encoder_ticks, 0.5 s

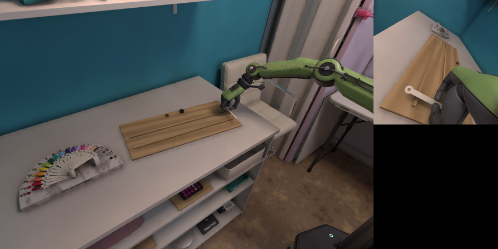R joints -51 110 42 49 110, 453 -689 36, 3 2 -100, 100 0 3, 0, tips 17 35 107, 19 55 108, 6 44 70, -10 40 62. Torso joints 558. Base. Camera 939 68 659, -26 -72 -64, -95 30 4
1465,3296,2522,2606,3303,0,17,35,107,19,55,108,6,44,70,-10,40,62,558,0,0,2048

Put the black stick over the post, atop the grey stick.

1507,3279,2561,2533,3291,0,17,36,106,19,54,108,6,44,70,-10,40,62,555,0,0,2048
